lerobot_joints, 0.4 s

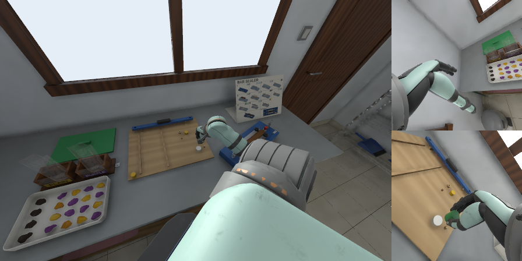R joints -18 35 20 129 54 -94 56, 312 -450 912, 0 0 -100, 90 -44 0, 17, tips 13 23 104, 20 52 106, 5 53 105. L joints 13 130 20 107 143 -83 55, 387 328 1344, 0 0 -100, -100 0 0, 81, tips 13 10 103, 18 -89 104, 3 -90 105. Torso joints 318. Base. Head -52 44. Camera 70 -65 1449, 40 -57 -72, -79 -62 4
{"right_j1.pos": -18.4, "right_j2.pos": 34.7, "right_j3.pos": 19.8, "right_j4.pos": 128.9, "right_j5.pos": 53.5, "right_j6.pos": -93.8, "right_j7.pos": 56.5, "right_grip.pos": 21, "right_thumb_x.pos": 12.5, "right_thumb_y.pos": 23.2, "right_thumb_z.pos": 104.5, "right_index_x.pos": 19.8, "right_index_y.pos": 51.9, "right_index_z.pos": 106.0, "right_middle_x.pos": 5.2, "right_middle_y.pos": 52.9, "right_middle_z.pos": 105.1, "left_j1.pos": 12.5, "left_j2.pos": 130.2, "left_j3.pos": 20.4, "left_j4.pos": 106.8, "left_j5.pos": 143.1, "left_j6.pos": -82.5, "left_j7.pos": 55.4, "left_grip.pos": 100, "left_thumb_x.pos": 12.7, "left_thumb_y.pos": 10.4, "left_thumb_z.pos": 103.3, "left_index_x.pos": 17.8, "left_index_y.pos": -89.1, "left_index_z.pos": 104.2, "left_middle_x.pos": 3.4, "left_middle_y.pos": -89.6, "left_middle_z.pos": 105.2, "t1.pos": 318.2, "forward.pos": 0.0, "left.pos": 0.0, "turn_left.pos": 0.0, "pan.pos": -51.9, "tilt.pos": 44.0}

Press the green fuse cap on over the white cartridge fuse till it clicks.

{"right_j1.pos": -36.6, "right_j2.pos": 32.3, "right_j3.pos": 33.8, "right_j4.pos": 137.2, "right_j5.pos": 59.9, "right_j6.pos": -87.9, "right_j7.pos": 52.9, "right_grip.pos": 2, "right_thumb_x.pos": 13.6, "right_thumb_y.pos": 30.4, "right_thumb_z.pos": 103.2, "right_index_x.pos": 19.0, "right_index_y.pos": 47.0, "right_index_z.pos": 104.7, "right_middle_x.pos": 5.1, "right_middle_y.pos": 49.4, "right_middle_z.pos": 104.0, "left_j1.pos": 12.6, "left_j2.pos": 130.2, "left_j3.pos": 20.4, "left_j4.pos": 106.8, "left_j5.pos": 143.1, "left_j6.pos": -82.5, "left_j7.pos": 55.4, "left_grip.pos": 100, "left_thumb_x.pos": 12.7, "left_thumb_y.pos": 10.4, "left_thumb_z.pos": 103.3, "left_index_x.pos": 17.8, "left_index_y.pos": -89.1, "left_index_z.pos": 104.2, "left_middle_x.pos": 3.4, "left_middle_y.pos": -89.6, "left_middle_z.pos": 105.2, "t1.pos": 318.2, "forward.pos": 0.0, "left.pos": 0.0, "turn_left.pos": 0.0, "pan.pos": -51.9, "tilt.pos": 44.0}
